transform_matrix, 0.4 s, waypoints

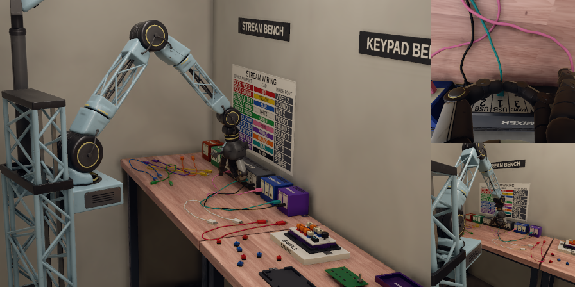R 749 -41 43, 19 -2 -98, 22 97 2, 0, tips 0 -12 157, 30 114 166, 0 8 160, -30 111 167. Base. Camera -900 -2158 818, 57 79 -23, 81 -58 1
matrix: -0.957 0.224 0.186 0.749 0.225 0.974 -0.018 -0.041 -0.185 0.025 -0.982 0.043; gripper: 0.000; thumb: 0.000 -0.012 0.157; index: 0.030 0.114 0.166; middle: 0.000 0.008 0.160; ring: -0.030 0.111 0.167
base: 0.000 0.000 0.000

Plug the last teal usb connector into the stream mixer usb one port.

matrix: -0.958 0.219 0.187 0.744 0.220 0.975 -0.017 -0.040 -0.186 0.025 -0.982 0.050; gripper: 0.013; thumb: 0.000 -0.019 0.158; index: 0.030 0.125 0.157; middle: 0.000 0.016 0.160; ring: -0.030 0.125 0.156
